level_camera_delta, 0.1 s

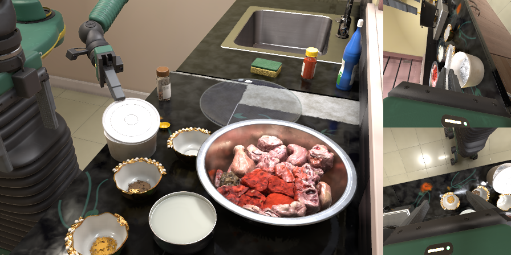R -278 387 499, 0 100 0, 32 0 95, 110. L -192 508 835, 41 34 -85, -15 94 30, 9. Base. Camera 640, -1 59 81, 100 1 0

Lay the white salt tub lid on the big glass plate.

R500500500 L517489511501498501498 B500500500
